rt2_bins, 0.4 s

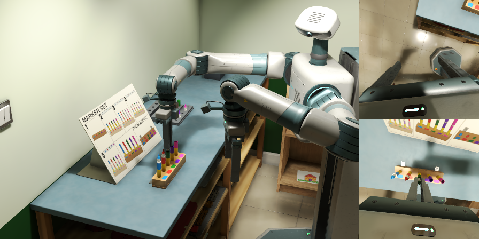R 639 35 937, 0 0 -100, -40 -92 0, 11. L 446 453 1082, 0 0 -100, 0 -100 0, 128. Base. Camera 655 1699 1836, -3 -90 -43, -100 4 0

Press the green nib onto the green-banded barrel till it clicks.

0 129 127 123 128 128 128 255 128 128 128 128 128 128 0 128 128 128
